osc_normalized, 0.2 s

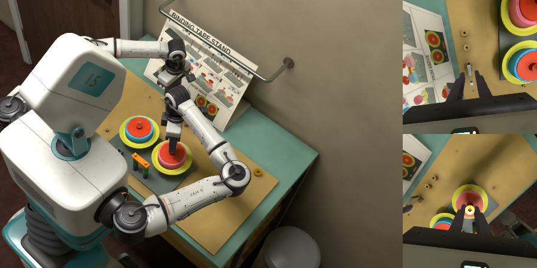R 421 -62 149, 0 0 -100, -82 -58 0, 27. L 597 104 101, 0 0 -100, -100 -3 0, 31. Base. Camera -330 -642 1574, 49 31 -82, 65 -75 11

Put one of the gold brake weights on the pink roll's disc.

[-0.002, 0.002, -0.074, 0.000, 0.000, 0.000, 0.63, -0.001, -0.002, -0.097, 0.000, -0.001, -0.013, 0.52, 0.000, 0.000, 0.000]
